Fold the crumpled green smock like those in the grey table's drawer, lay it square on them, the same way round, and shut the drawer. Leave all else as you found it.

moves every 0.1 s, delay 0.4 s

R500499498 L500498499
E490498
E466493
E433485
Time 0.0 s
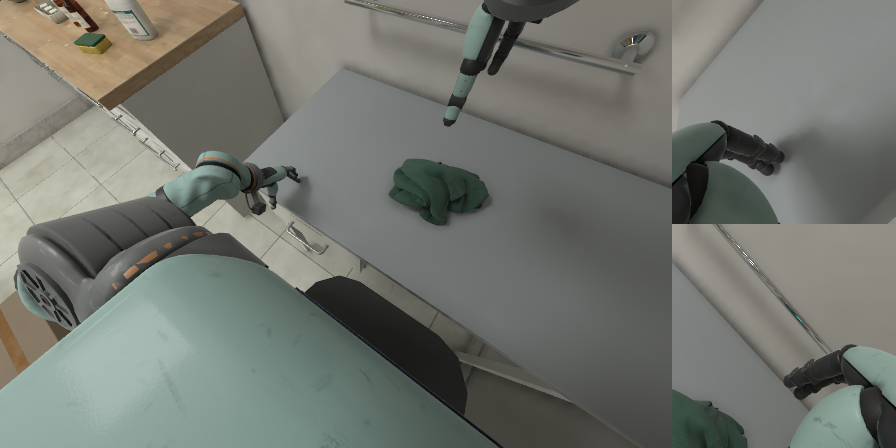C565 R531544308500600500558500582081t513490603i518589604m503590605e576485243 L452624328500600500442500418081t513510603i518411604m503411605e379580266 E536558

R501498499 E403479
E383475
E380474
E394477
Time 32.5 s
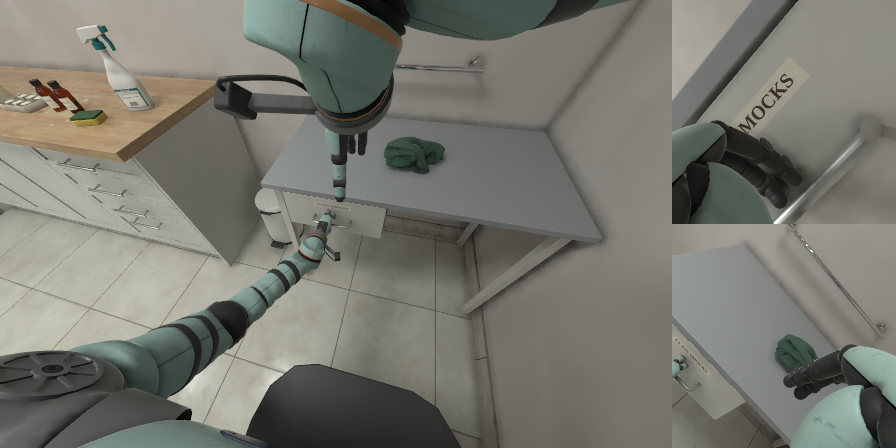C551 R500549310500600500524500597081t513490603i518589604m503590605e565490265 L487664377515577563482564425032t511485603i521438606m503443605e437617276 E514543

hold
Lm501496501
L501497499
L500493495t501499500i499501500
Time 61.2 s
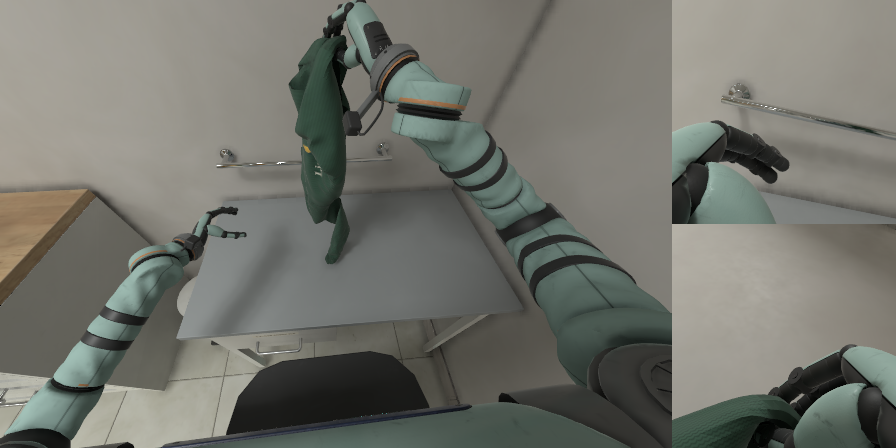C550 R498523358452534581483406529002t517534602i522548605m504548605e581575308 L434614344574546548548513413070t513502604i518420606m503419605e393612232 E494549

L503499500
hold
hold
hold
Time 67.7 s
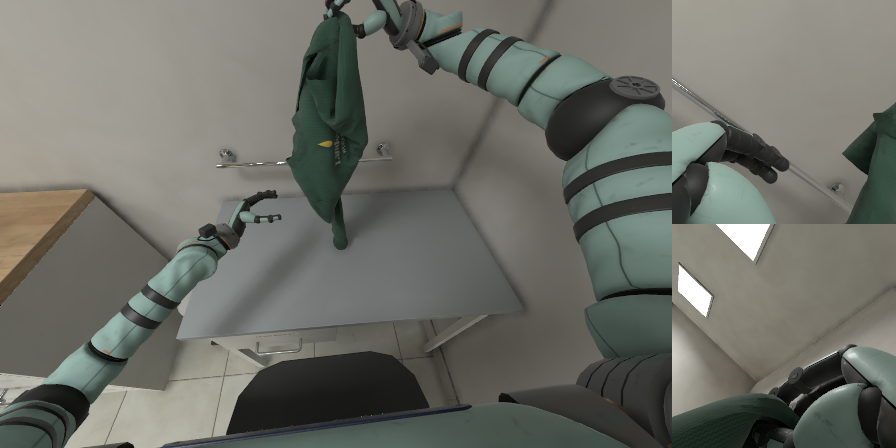C550 R497518366408534483466406494002t518534603i522548605m504548605e576532313 L460599345595500530530500405070t513502604i518420606m503419605e392609245 E494549

hold
L500498499
hold
hold
hold
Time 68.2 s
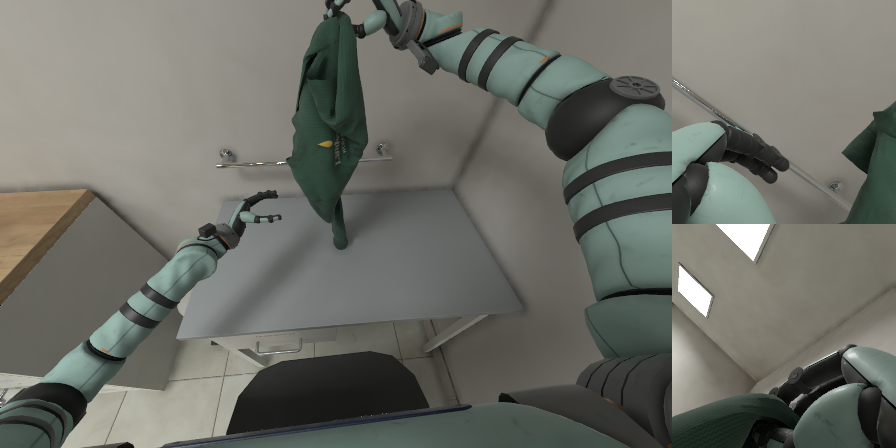C550 R497518366408534483466406494002t518534603i522548605m504548605e576532313 L460599345596500529529500404070t513502604i518420606m503419605e391608245 E494549

hold
L510497504501505497500t500495500i500502500m500504500
L517496510501510495500i500503500m500505500
L512498514500509496500i500503500
L509498514500509496500t500498500i500500499m500501500
L514496511501511496500t500493500i500503500m500502499
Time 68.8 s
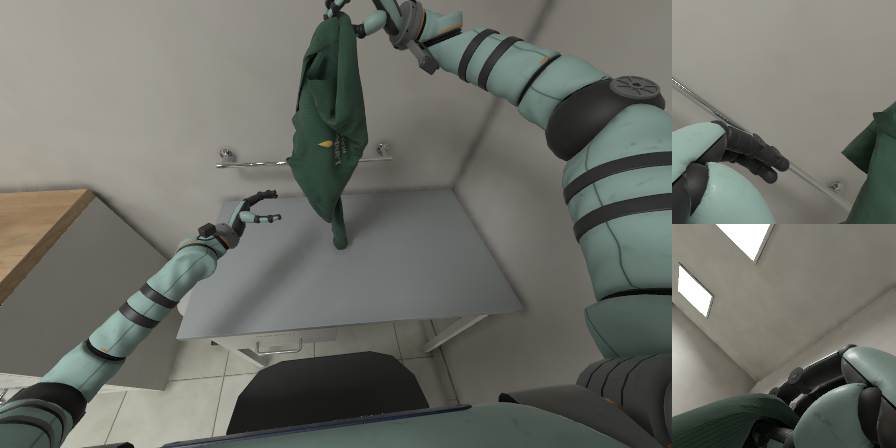C550 R497518366408534483466406493002t518534603i522548605m504548605e576532313 L461599345596499528528500404070t513502604i518420606m503420605e391608246 E494549

L515495509501510496500t500499500i500499500m500500499
L514495505500506498500t500501500i500502500
L512496501500502500500i500501500m500499500
L512497499
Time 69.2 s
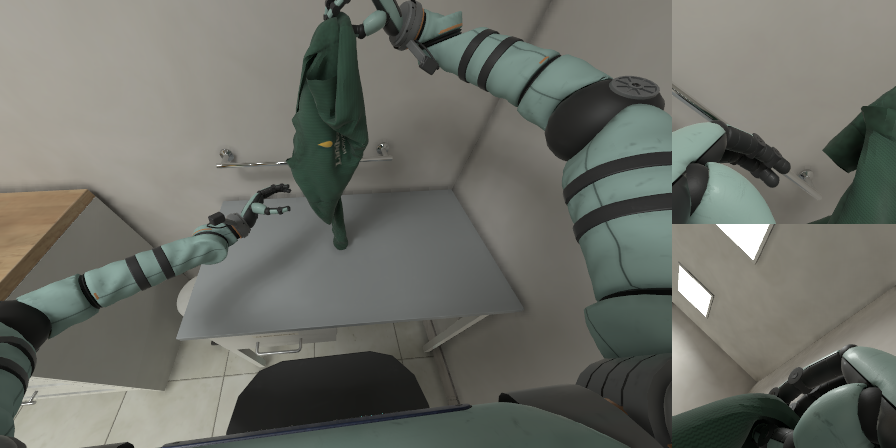C550 R497518366408534483466406494002t518534603i522548605m504548605e577532313 L467598350599491513513500401061t513497604i518423605m503424605e382584266 E494549

L511498499
L511498499
L511497500
L511497500
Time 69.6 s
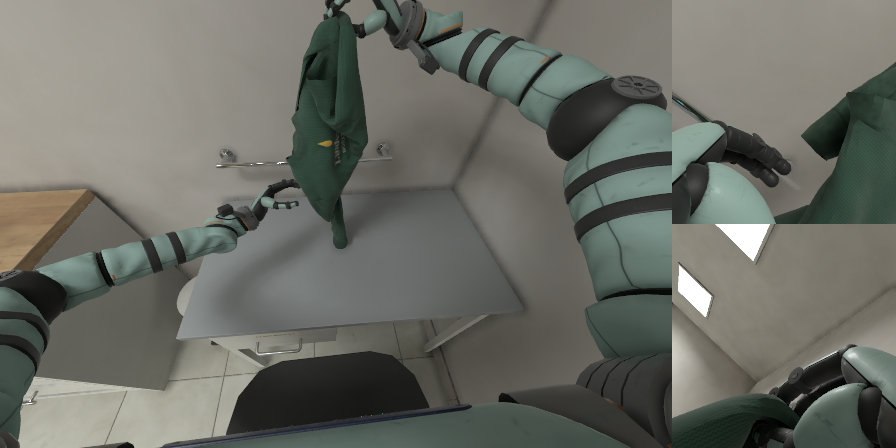C550 R497518366408534483467406493002t518534603i522548605m504548605e577532313 L473597353599488505505500400060t513497604i518424605m503424605e386579276 E494549

L512496499
L512497499
L510497499
L506498499
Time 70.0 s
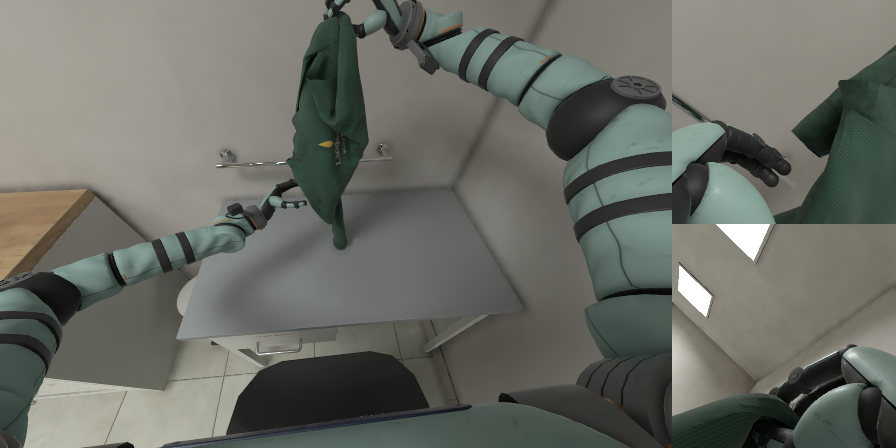C550 R497518366408534483466406494002t518534603i522548605m504548605e577532313 L478597353599488505505500400060t513497604i518424605m503424605e389582276 E494549

L502498498
hold
hold
hold
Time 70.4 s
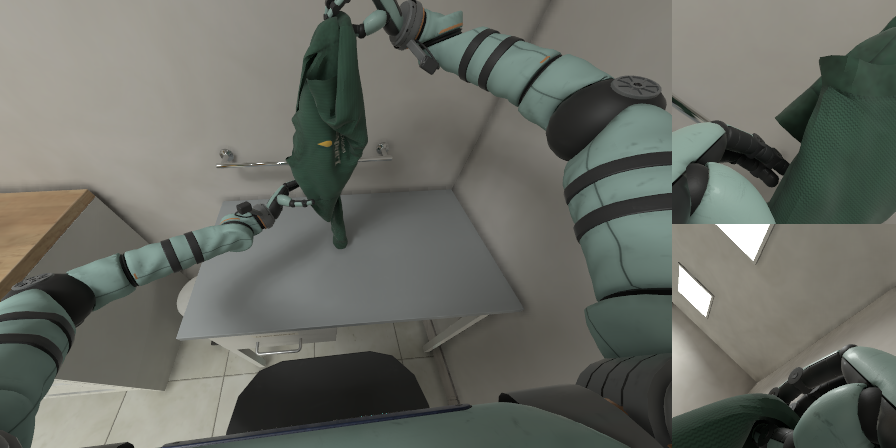C550 R497518366408534483466406494002t518534603i522548605m504548605e577532313 L482596353599488505505500400060t513497604i518424605m503424605e391584277 E494549

hold
hold
hold
hold
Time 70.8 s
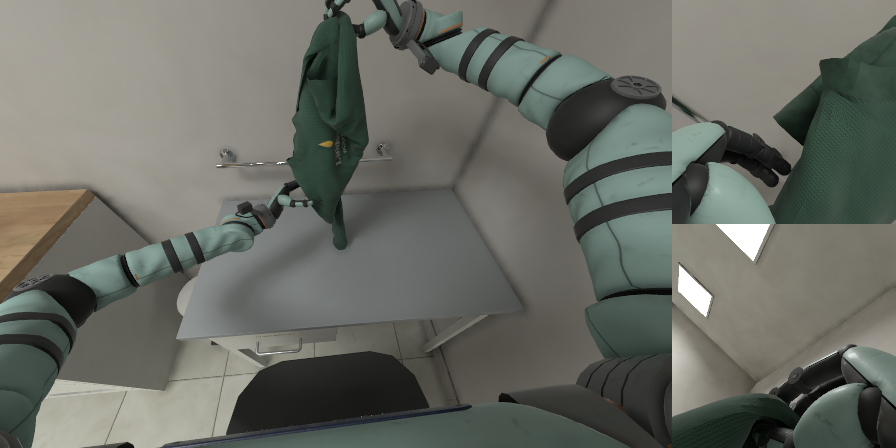C550 R497518366408534483466406494002t518534603i522548605m504548605e577532313 L483596353599488505505500400060t513497604i518424605m503424605e392585277 E494549

L501499498t500496500i500503500m500504501
Lt500495500i500505500m500505501
Lt500495500m500505500
Lt500495500i500505500m500505500
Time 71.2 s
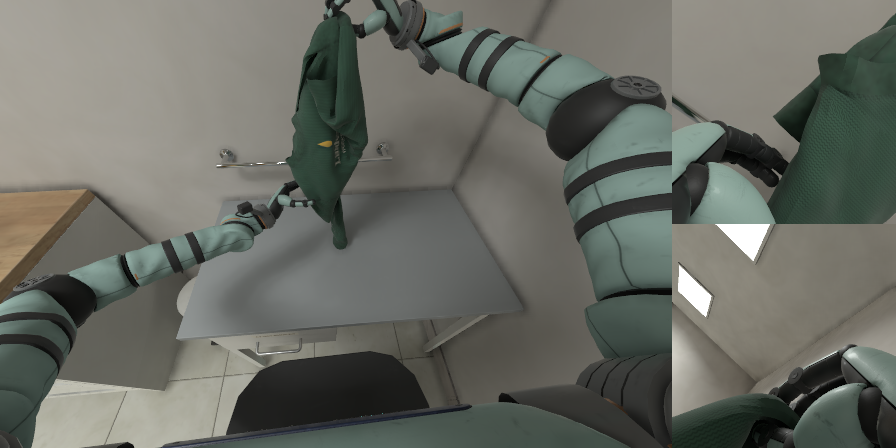C550 R497518366408534483466406494002t518534603i522548605m504548605e577532313 L483596353599488505505500400060t513497604i518424605m503424605e391585277 E494549

Lt500495500i500505500m500505500
Lt500495500i500505500m500505500
Lt500496500i500505500m500505500
Lt500496500i500505500m500505500
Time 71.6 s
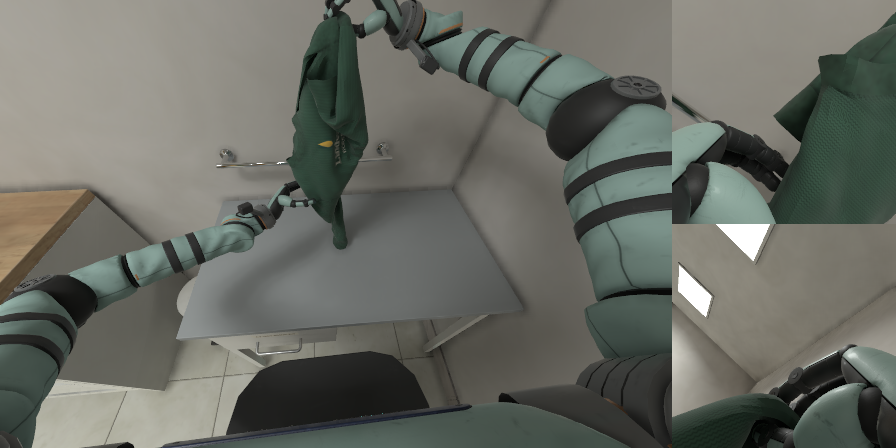C550 R497518366408534483466406494002t518534603i522548605m504548605e577532313 L483596353599488505505500400051t513492604i517429605m503429605e392585277 E494549

Lt500496500i500505500m500505500
Lt500496500i500505500m500505500
Lt500496500i500505500m500505500
Lt500496500i500505500m500505500
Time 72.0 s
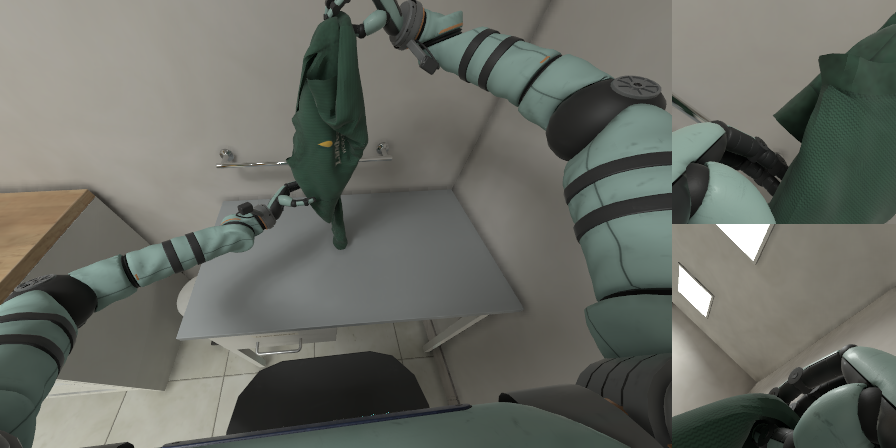C550 R497518366408534483466406494002t518534603i522548605m504548605e577532313 L483596353599488505505500400040t513487604i517435605m503435605e392585277 E494549

Lt500496500i500505500m500505500
Lt500496500i500505500m500505500
Lt500496500i500506500m500505500
Lt500495500i500506500m500505500
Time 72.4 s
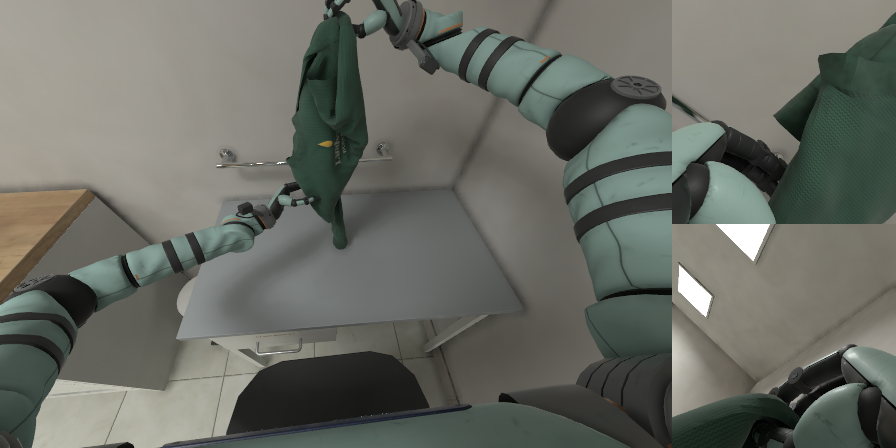C550 R497518366408534483466406494002t518534603i522548605m504548605e577532313 L483596353599488505505500400029t513483604i517441605m503441605e392585277 E494549

Lt499495500i500506500m500505500
Lt499495500i500506500m500505500
Lt500495500i500506500m500506500
Lt500495500i500506500m500506500
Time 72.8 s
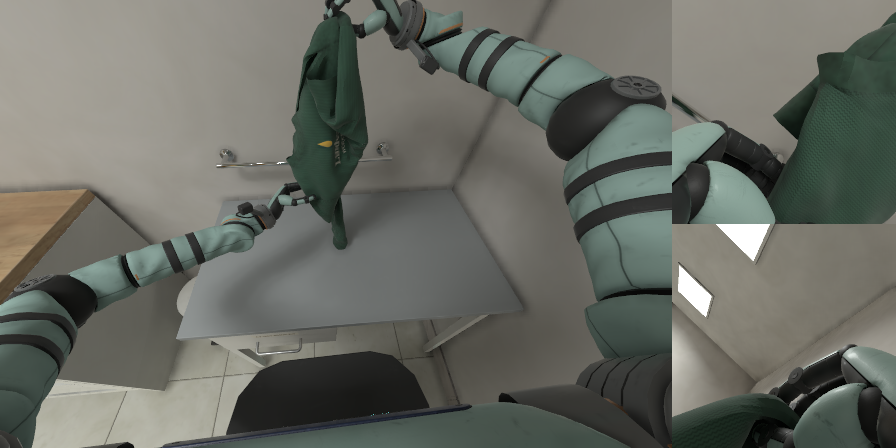C550 R497518366408534483466406494002t518534603i522548605m504548605e577532313 L483596353599488505505500400019t513479605i517447606m503447605e392585277 E494549

Lt500495500i500506499m500506500
Lt500495500i500507499m500506500
Lt500495500m500506500
Lt500494499m500505499
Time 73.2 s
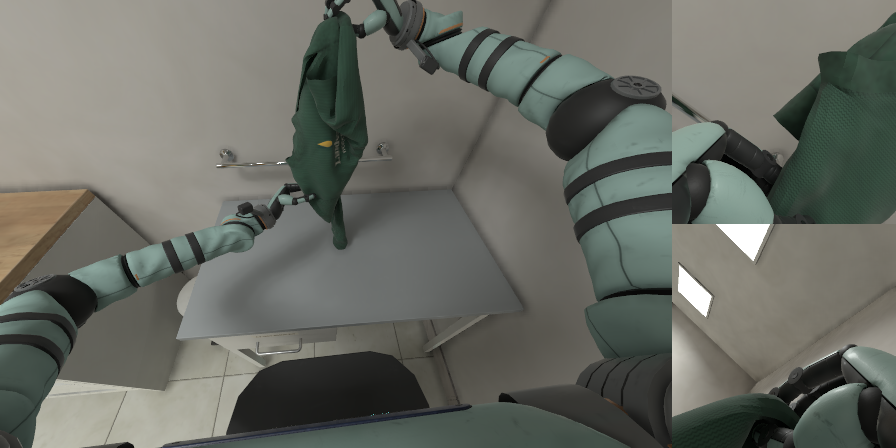C550 R497518366408534483466406494002t518534603i522548605m504548605e577532313 L483596353599488505505500400007t513473605i517454606m503453606e392585277 E494549

Lt500495499i500503499m500502499
Lt501485495i499509496m501506497
Lt503475490i498516493m501509495
Lt504468484i497520489m501512493
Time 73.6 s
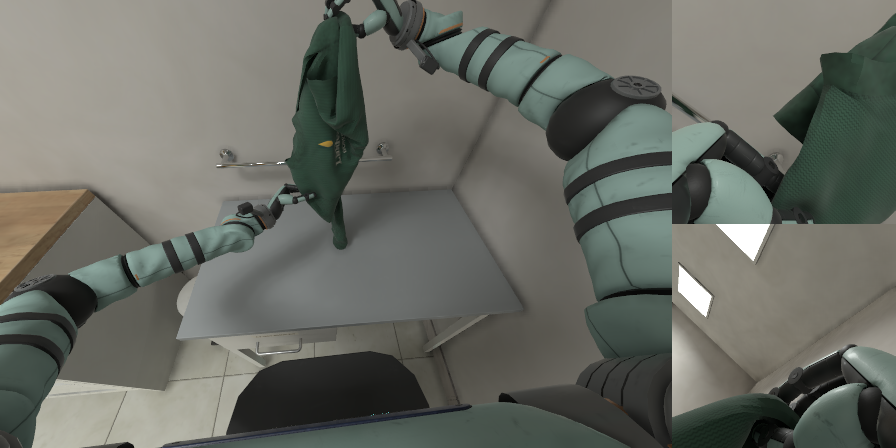C550 R497518366408534483466406494002t518534603i522548605m504548605e577532313 L483596353599488505505500400000t513471605i518458605m503459607e392585277 E494549

hold
hold
hold
Lm501510494
hold
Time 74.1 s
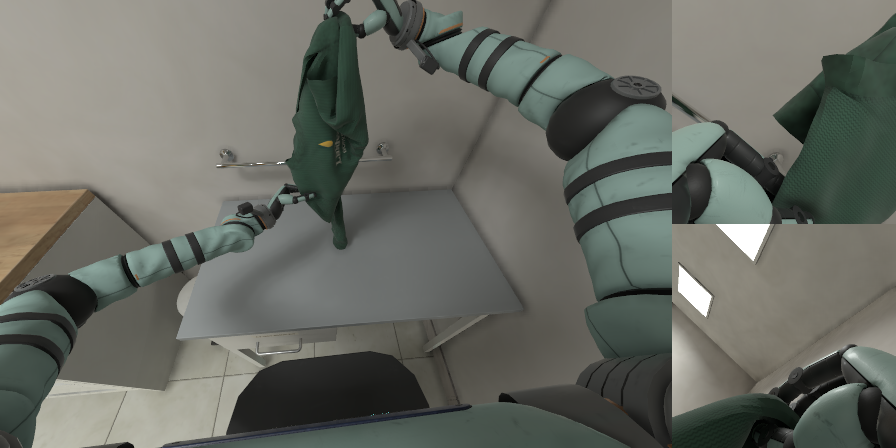C550 R497518366408534483466406494002t518534603i522548605m504548605e577532313 L483596353599488505505500400000t512470605i518459605m504461606e392585277 E494549

hold
hold
hold
hold
R506502497500503499500 L494490498504500504500
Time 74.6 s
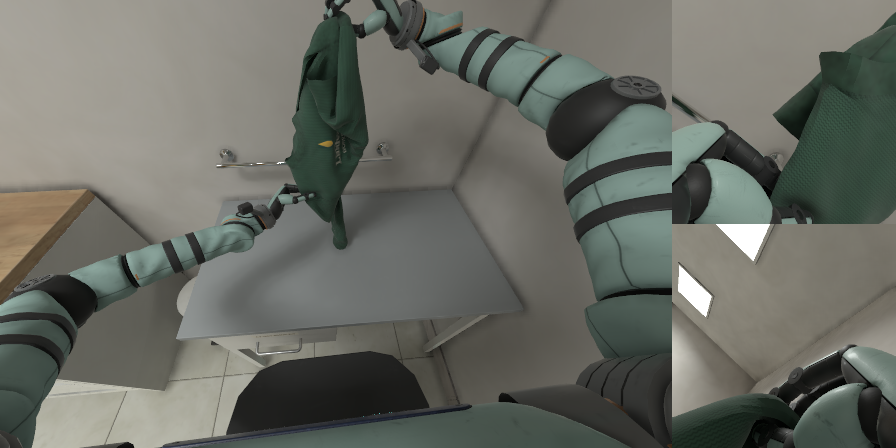C550 R497518366408534483466406494002t518534603i522548605m504548605e577532313 L483596353599488505505500400000t512469605i518459605m503461605e392585277 E494549

R512505497500506498500 L488482497507499509500
R514506496500508497500 L486479496508499510500
R513506496500508497500 L486479496508499510500
R513506497500508498500 L486479496508498510500
R513506497500508498500 L485479497508498509500
R513505497500507497500 L485479497508499509500
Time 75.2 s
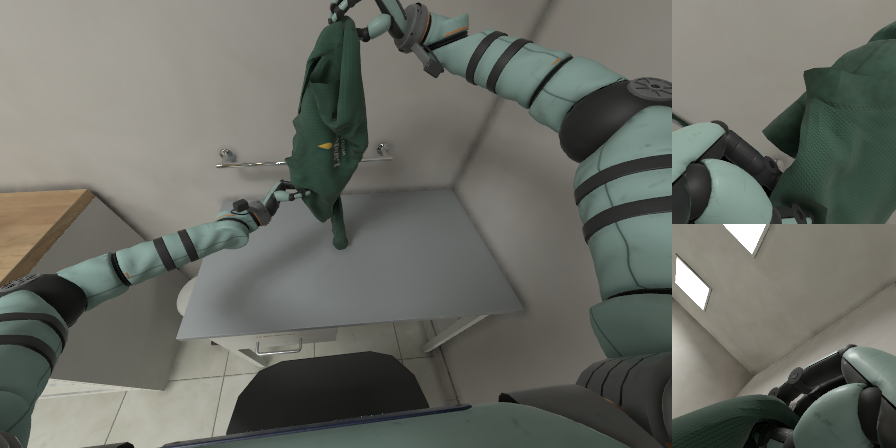C550 R499519366407536487465407495002t518534603i522548605m504548605e582532311 L480593353600495506506506400000t512469605i518459605m503461605e389583276 E494549

R513506497500507497500 L486479497507499509500
R513506497500508497500 L487479496507499509500
R513505497500508497500 L487479496508499510500
R513506497500507497500 L486480496508499510500
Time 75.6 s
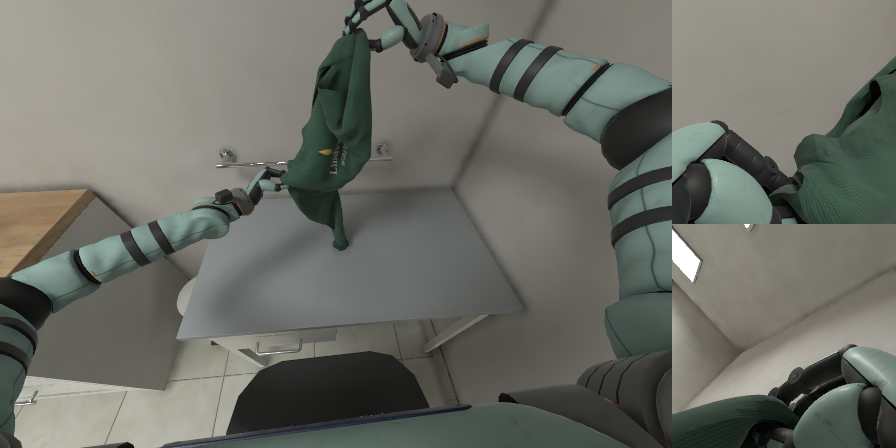C550 R505523365408539499461408500002t518534603i522548605m504548605e592532307 L473585352599509508507519402000t512469605i518459605m503462605e383577273 E494549

R512506497500507497500 L486480496508499509500
R512506497500508497500 L487479497508498509500
R512506497500508498500 L487479497508498510500
R509508496500508497500t499523489 L490478497508499510500
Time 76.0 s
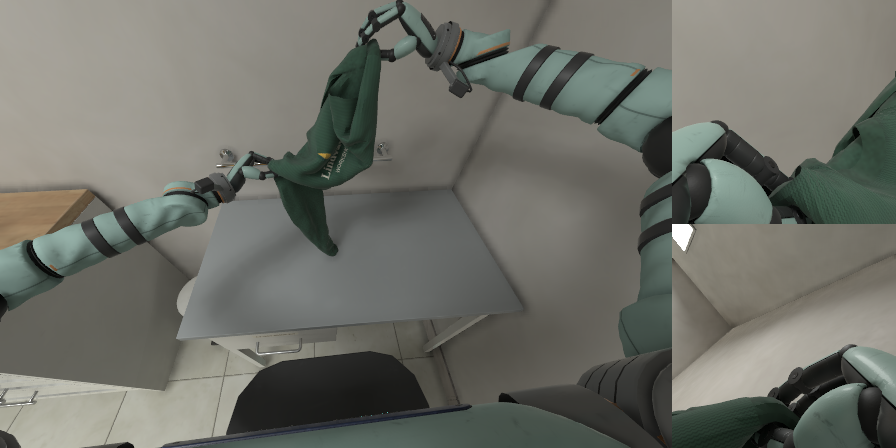C550 R511526365410543510457410506002t517534603i522548605m504548605e600531301 L467576351597523512505531405000t512469605i518459605m503462605e377569270 E494549

R505511495499508496500 L495476497508499509500
R503512495498508496500 L497475498508498509500
R503512495498507497500 L496476498507498510500
R503513495498507497500 L496476498507499510500
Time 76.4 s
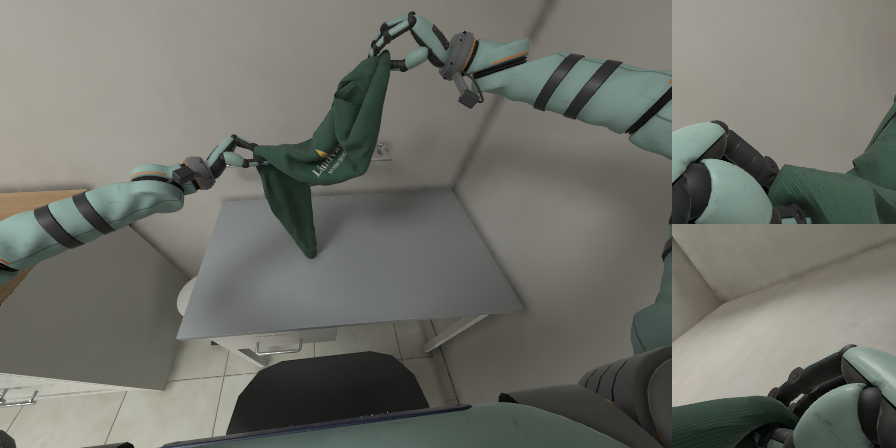C550 R516530365414547521455412511002t517534603i522548605m504548605e606532296 L460568351592535518502542409000t512469605i518459605m503462605e373560267 E494549

R503512495499508496500i494482492m500490496 L496475498508499509500
R504512495499508496500 L496475498508498509500
R503512495498508496500 L496476498508498510500
R503512495498508497500i496481491m499490495 L497476498508499510500
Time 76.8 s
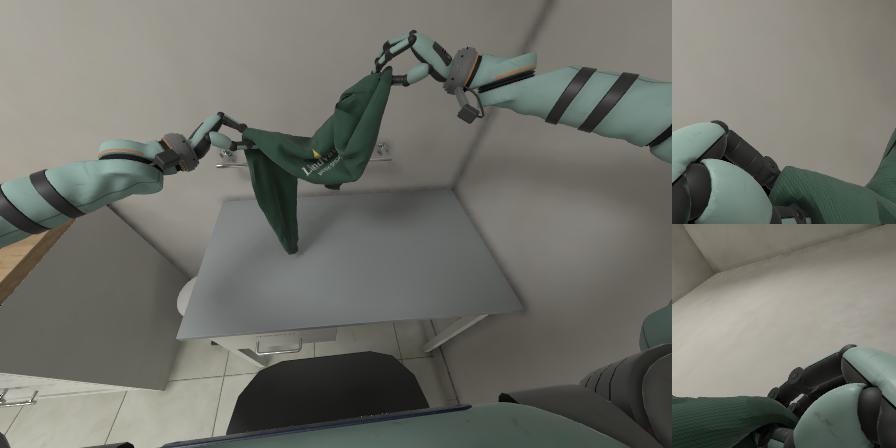C550 R518536364420552529452414519002t517534603i522548605m504548605e610532292 L458558351585546525496553415000t512469605i518459605m503462605e372551265 E494549

R503512495499508497500t501524488 L496475498508499510500
R503512495499508496500 L496476498507498510500
R503513495498508496500 L497476498507498510500
R502513495498508497500 L496476498508498510500
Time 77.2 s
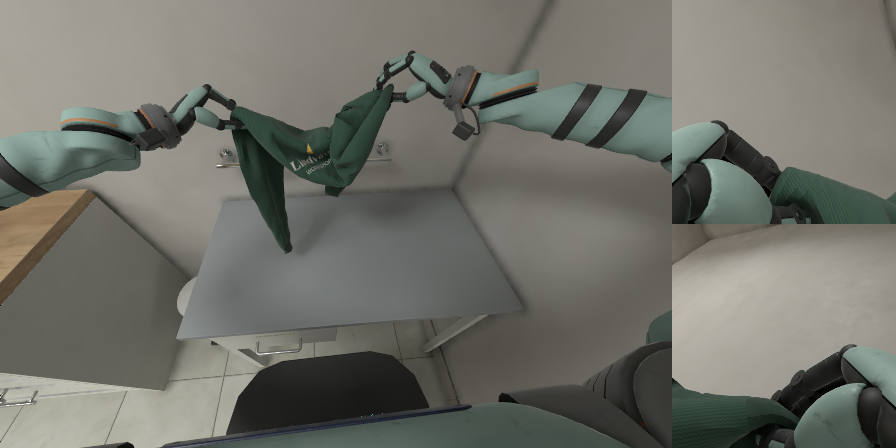C550 R520543363427557538450418527002t516533603i519548606m505547605e614534288 L455549351577555533490561422000t512469605i518459605m503462605e371541264 E494549

R502511495498507497500 L496477498508499509500
R501506497499504498500 L498485498
hold
hold
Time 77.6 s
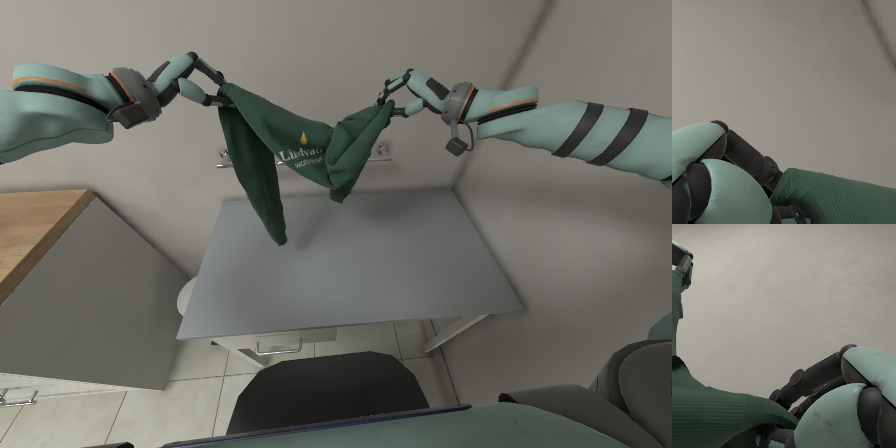C550 R522549362436562545449421536001t516533603i521548606m503547605e617539286 L453539351567562541481568429000t512469605i518459605m503462605e372530261 E494549

hold
R500498498
hold
L501499497
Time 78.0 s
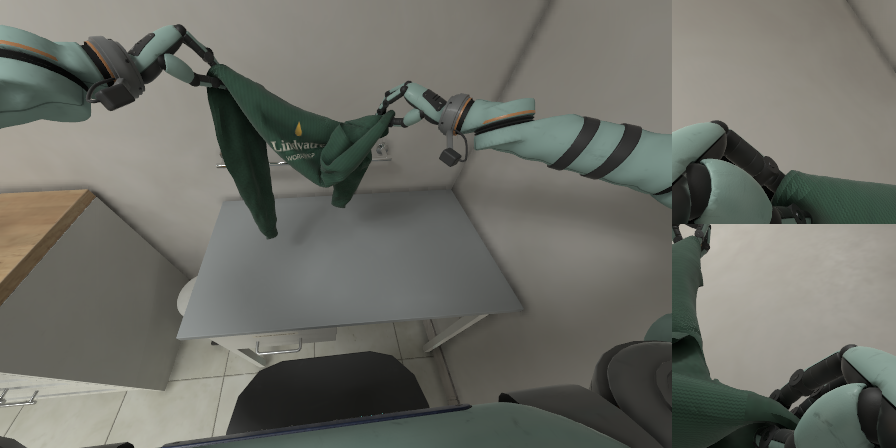C550 R522553361440564548450423540002t516533603i521548606m503547605e617543286 L452532351562564546476571433000t512469605i518459605m503462605e373523259 E494549

hold
L500499498
hold
hold
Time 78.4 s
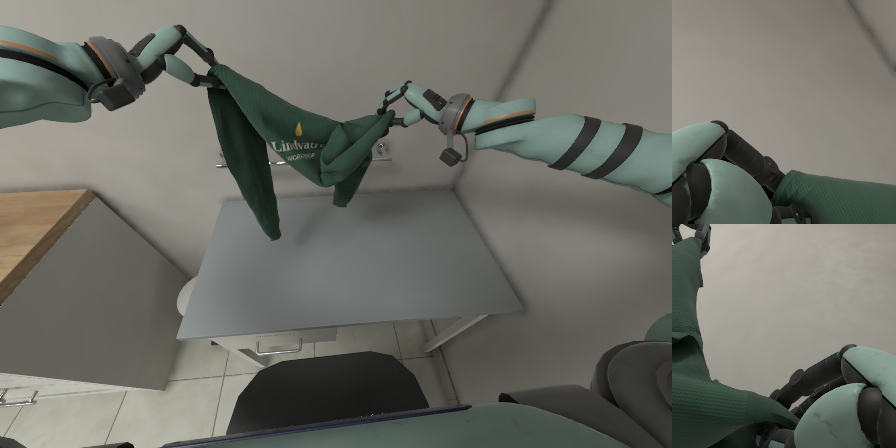C550 R522553361440564548450423540002t516533603i521548606m503547605e618542285 L452533351562564546477571433000t512469605i518459605m503462605e373523259 E494549

hold
hold
hold
hold
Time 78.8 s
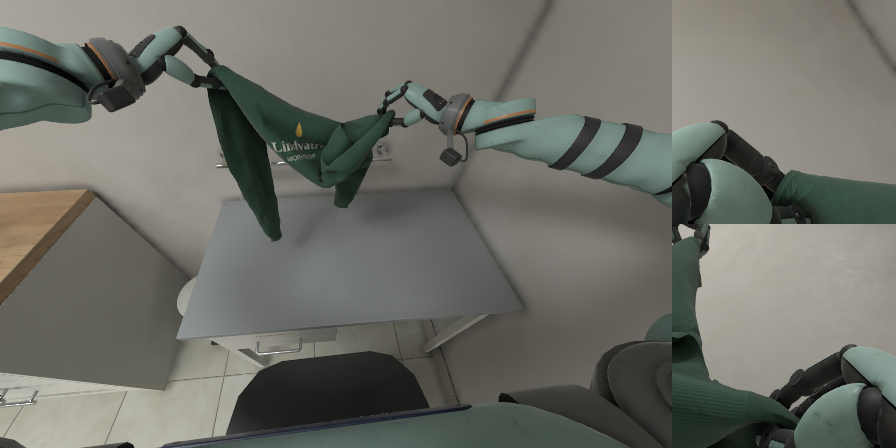C550 R522553361440564548450423540002t516533603i521548606m503547605e618542285 L452533351562564546477571433000t512469605i518459605m503462605e373524259 E494549

hold
hold
hold
hold
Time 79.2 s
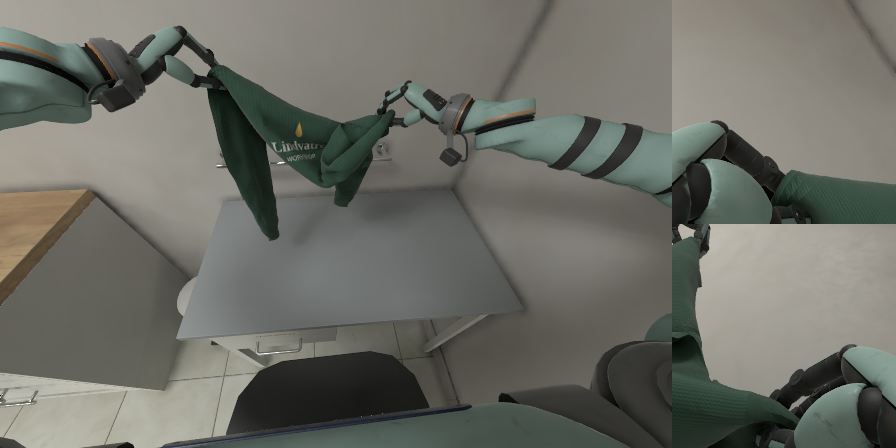C550 R522553361440564548450423540002t516533603i521548606m503547605e618542285 L452533351562564546477571433000t512469605i518459605m503462605e373524259 E494549

hold
hold
R494508498496500495500 L507489500501499501500
R489517498492500490500 L513479503
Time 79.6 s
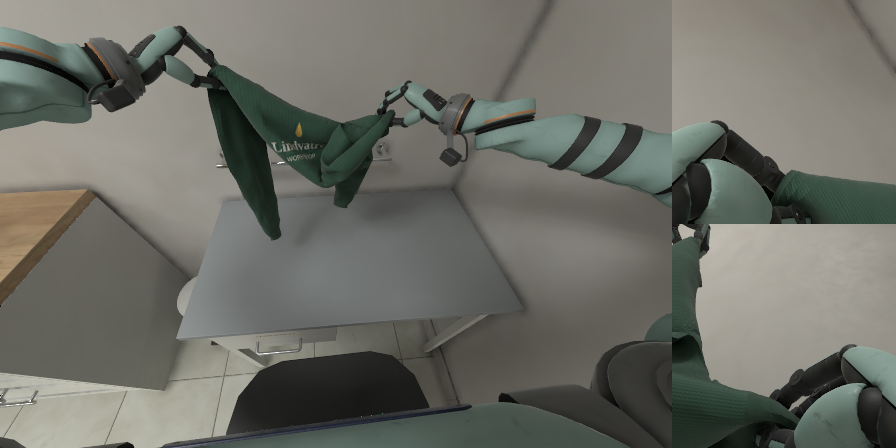C550 R522553361440564548450423540002t516533603i521548606m503547605e618542285 L452533351562564546477571433000t512469605i518459605m503462605e373524259 E494549

R488519499491501488500 L514476504
R488519499490501488500 L514476504
R488520498490500488500 L514476504
R489518498491500489500 L513477503
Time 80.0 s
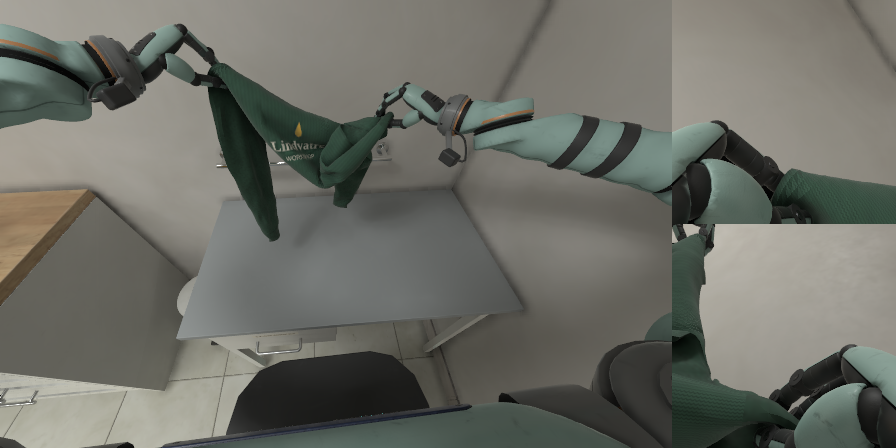C550 R521554361442567546448426542002t516533603i521548606m503547605e617540286 L454531351561564547477571434000t512469605i518459605m503462605e373524260 E494549

R494510498495501493500 L508485500
L502494499
R500499497499500499500
hold
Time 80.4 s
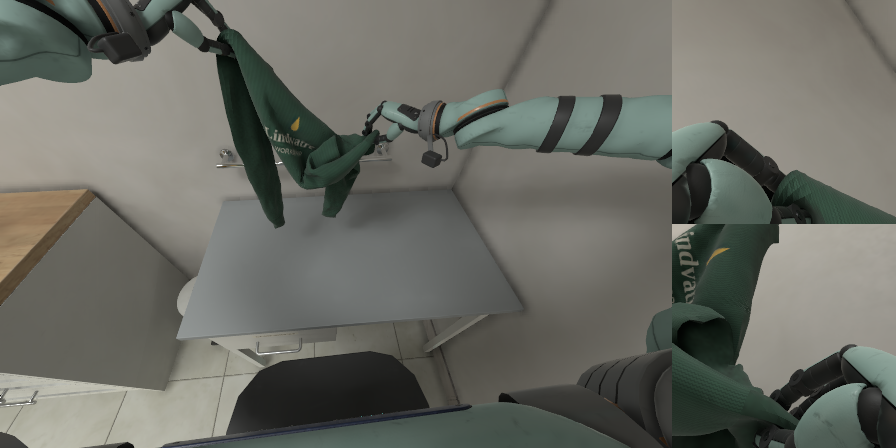C550 R516565360456582536436443552002t516533603i521548606m503546605e609527291 L460521354561564547476571433000t512469605i518459605m503462605e378518264 E494549

hold
hold
hold
R499499499
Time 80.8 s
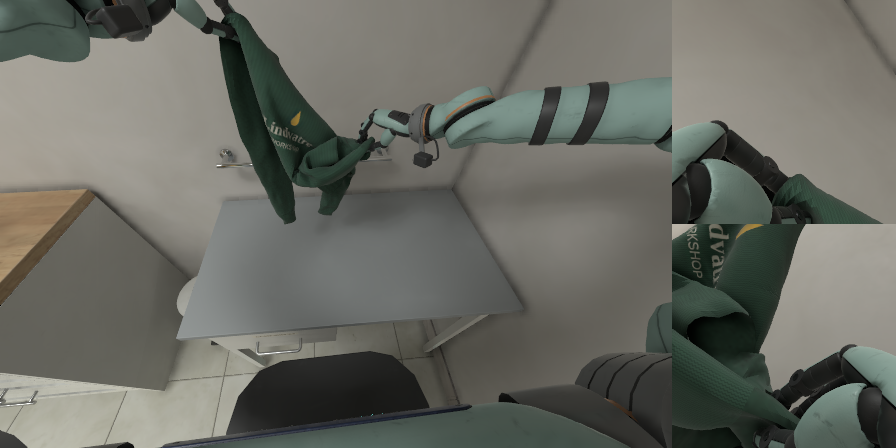C550 R515568360461587532433450555002t516533603i521548605m503546605e606522293 L462518355561564547476571434000t512469605i518459605m503462605e380516266 E494549

R498499498 L500498499
hold
L500499498
hold
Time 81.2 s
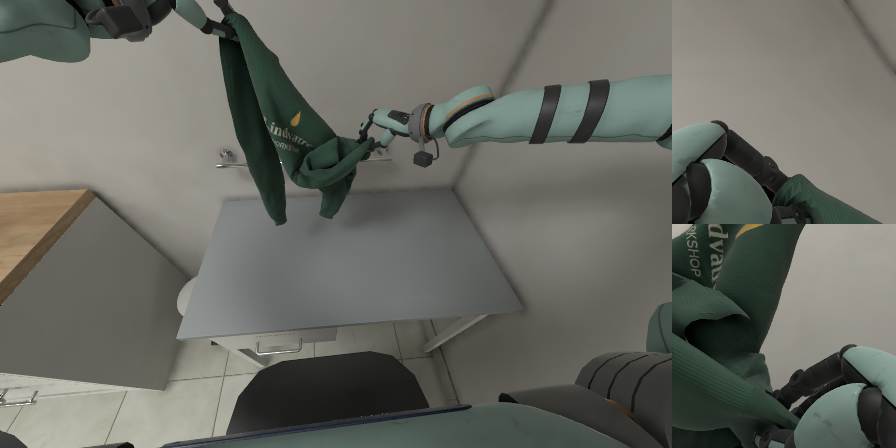C550 R515568360462587531433450555002t516533603i521548605m503546605e605522293 L462518355561564547477571434000t512469605i518459605m503462605e380516266 E494549

hold
R501499499501500500500t500523489i496483492m501492496
R502498499t499508497i497495498m501504500
Rt498483502i499518501m501518501
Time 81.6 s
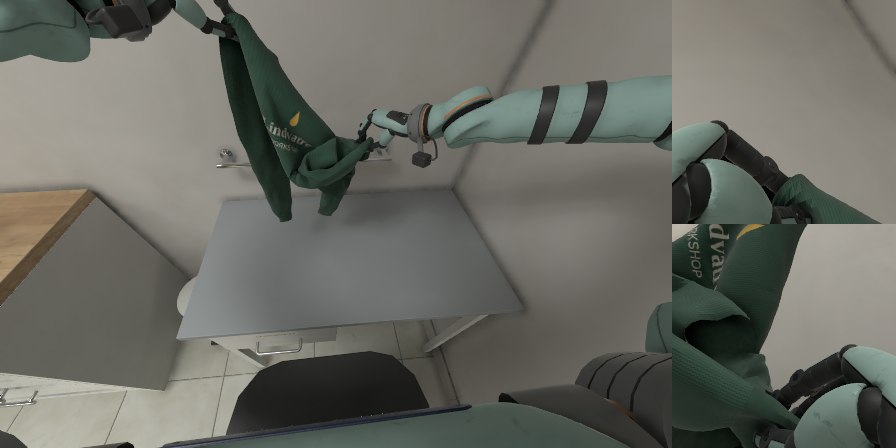C550 R514568360462587532433450555002t516533603i521548605m503546605e605522293 L462518355561564547477571434000t512469605i518459605m503462605e380516266 E494549

Rt499468502i502526501m501529501
Rt499465500i501526500m501525500
Rt499478499i500518498m500515499
Rt500492499i500508499m500507499
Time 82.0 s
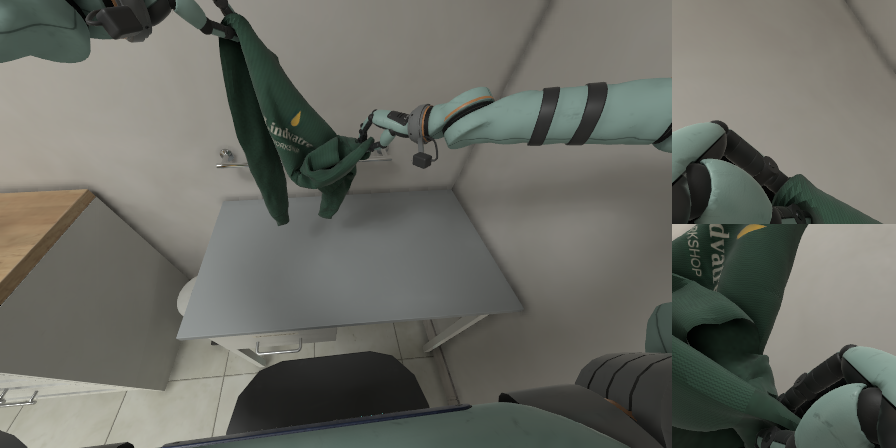C550 R515568360462586532433450555002t514533603i515548605m503547605e606523293 L462518355561564547477571434000t512469605i518459605m503462605e380516266 E494549

Ri500503499
hold
Rm500501500
hold
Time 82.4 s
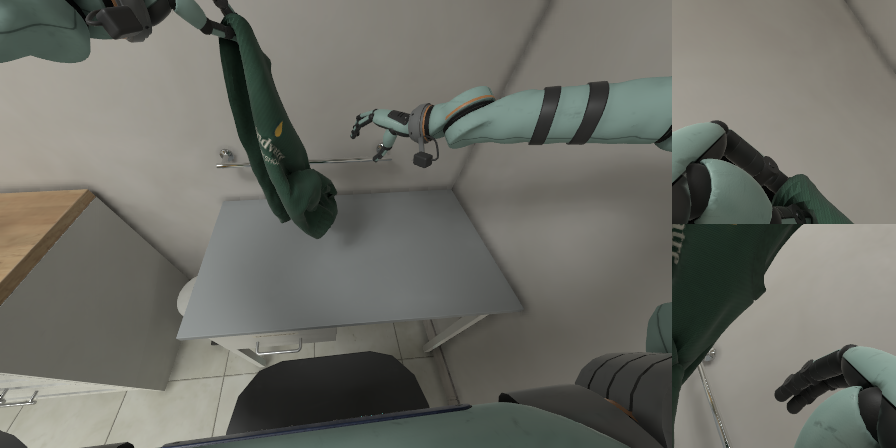C550 R515568360461586532433450555061t513501605i518575606m504575606e606523293 L462518355561564547477571434000t512469605i518459605m503462605e380516266 E494549

R502499498
R511501495
R521503491
R526503490
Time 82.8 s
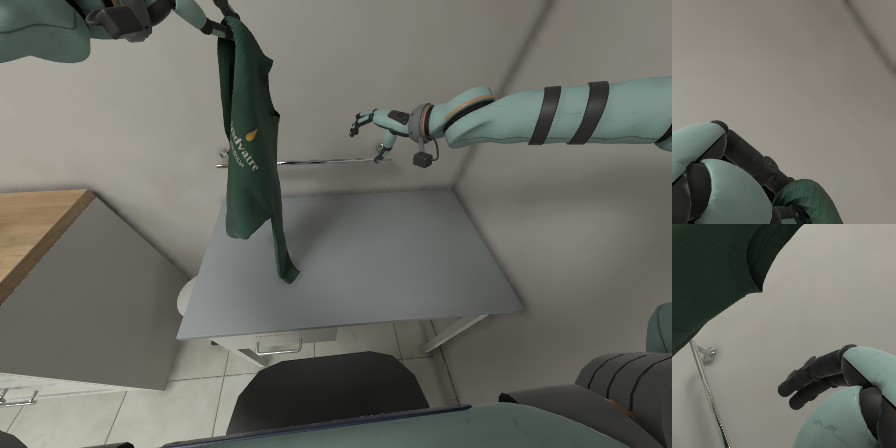C550 R515568360462587532433450555065t513500605i518578605m504578605e606523293 L462518355561564547477571434000t512469605i518459605m503462605e380516266 E494549

R527503490
R526503490
R525503490
R524503490
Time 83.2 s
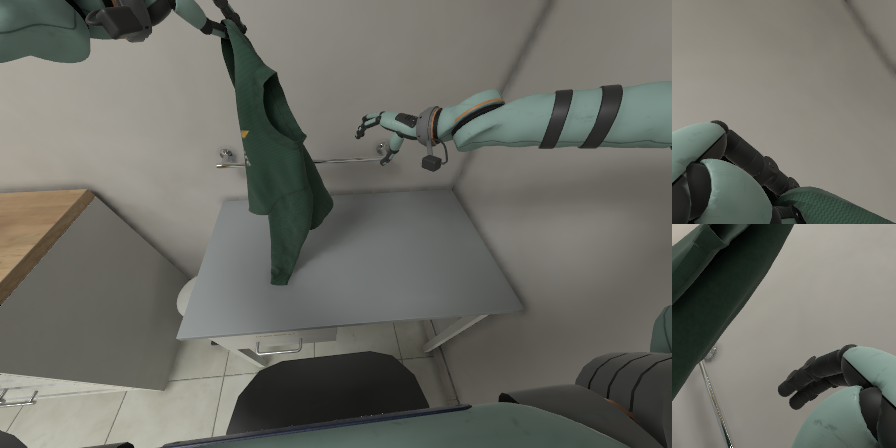C550 R520569358462586532433450555065t513500605i518578605m504578605e609522289 L462518355561564547477571434000t512469605i518459605m503462605e380516266 E494549

R524504490
R525504490
R523503491
R514501494
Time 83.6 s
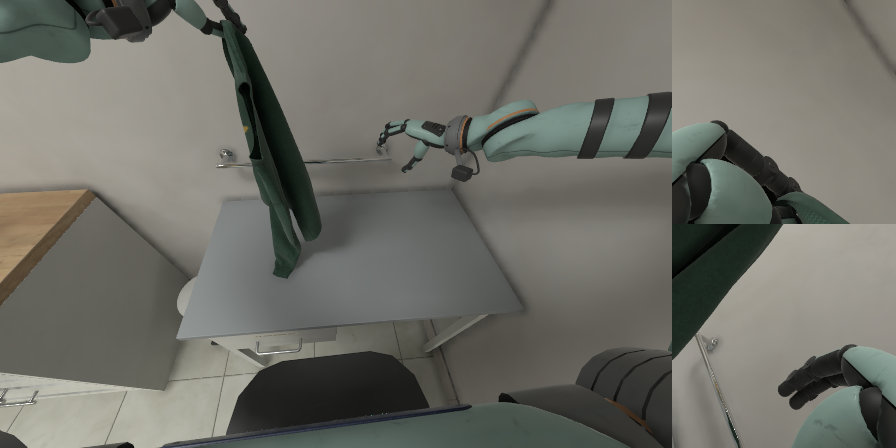C550 R531570355461586532433449555065t513500605i518578605m504578605e613519281 L462518355561564547477571434000t512469605i518459605m503462605e379516266 E494549

R504500497
hold
hold
hold
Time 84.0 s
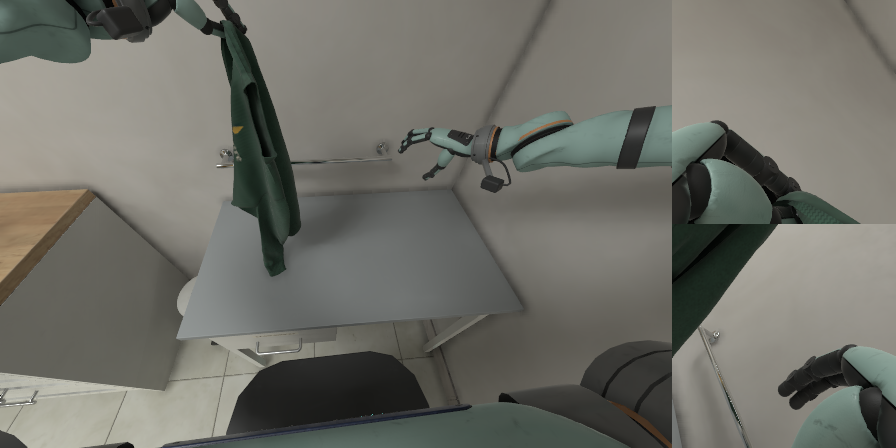C550 R542572351461586532433449555065t513500605i518578605m504578605e616515274 L462518355561564547477571434000t512469605i518459605m503462605e380516266 E494549

hold
hold
R500497498
hold
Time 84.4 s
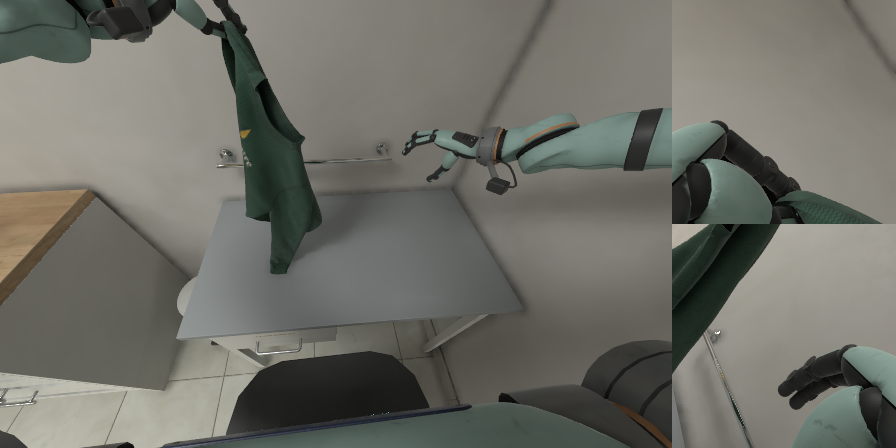C550 R543573351461586532433450555065t513500605i518578605m504578605e616514273 L462518355561564547477571434000t512469605i518459605m503462605e380516266 E494549

hold
hold
hold
hold
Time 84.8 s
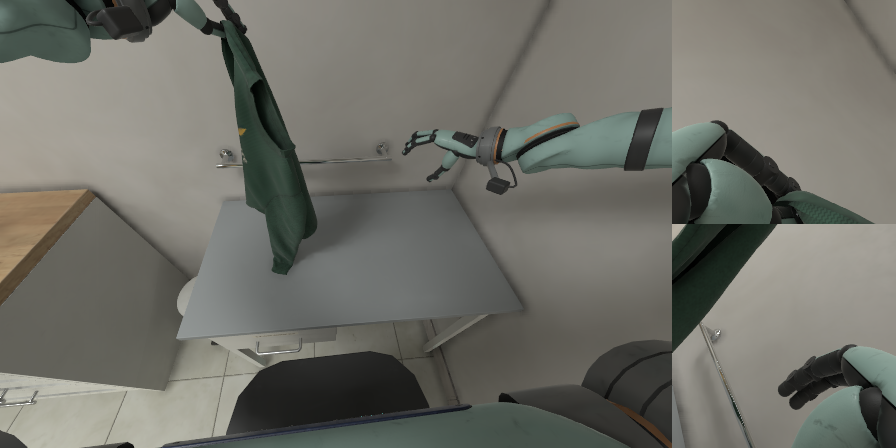C550 R543573350461586532433450555065t513500605i518578605m504578605e616514273 L462518355561564547477571434000t512469605i518459605m503462605e380516266 E494549

L500498498
hold
hold
hold
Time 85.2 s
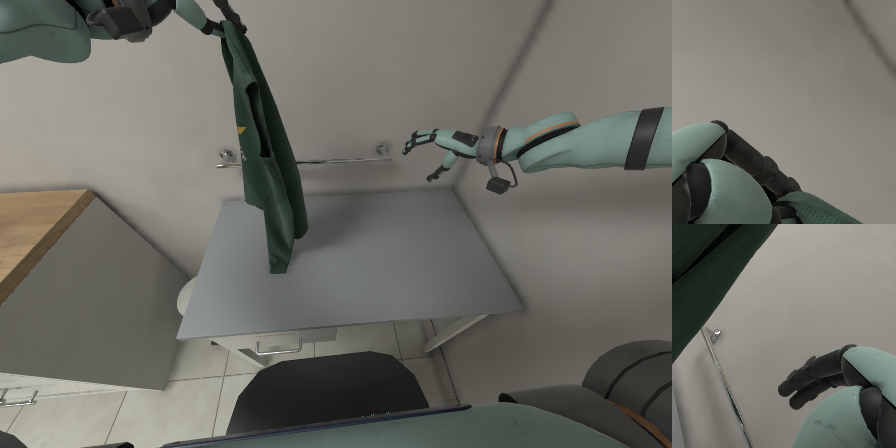C550 R543573350461586532433450555065t513500605i518578605m504578605e616514273 L462518355561564547477571434000t512469605i518459605m503462605e380516266 E494549

hold
hold
hold
hold
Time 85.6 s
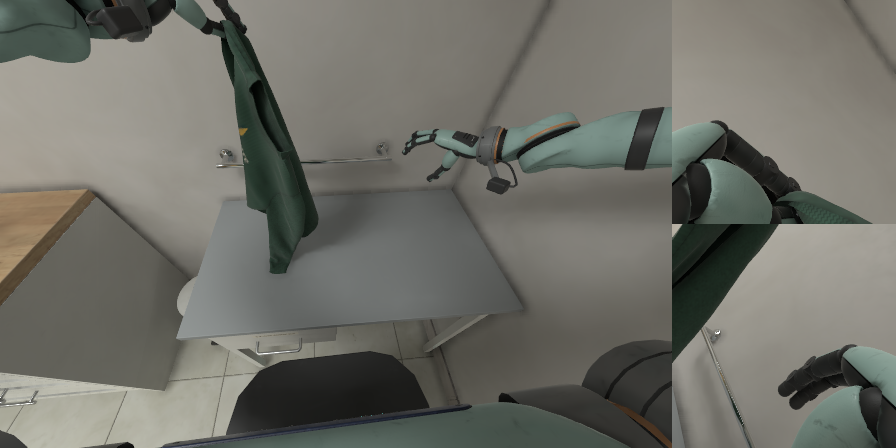C550 R543573350461586532433450555065t513500605i518578605m504578605e616514273 L462518355561564547477571434000t512469605i518459605m503462605e380516266 E494549

hold
hold
hold
hold
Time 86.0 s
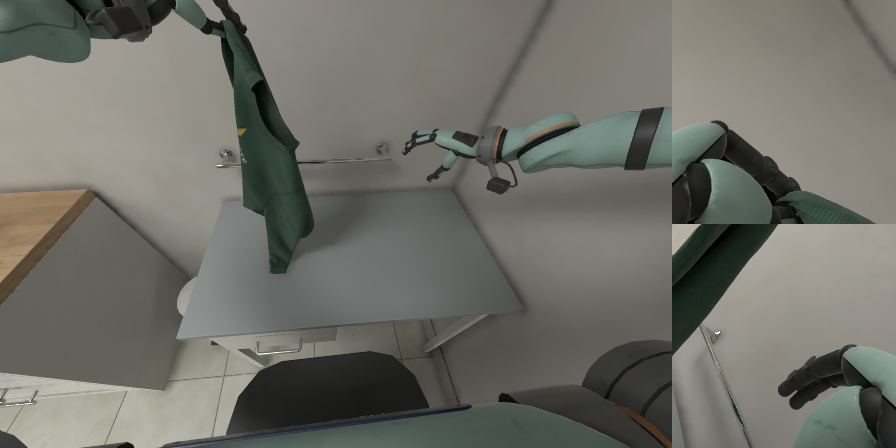C550 R543573350461586532433450555065t513500605i518578605m504578605e616514273 L462518355561564547477571434000t512469605i518459605m503462605e380516266 E494549

hold
hold
hold
hold
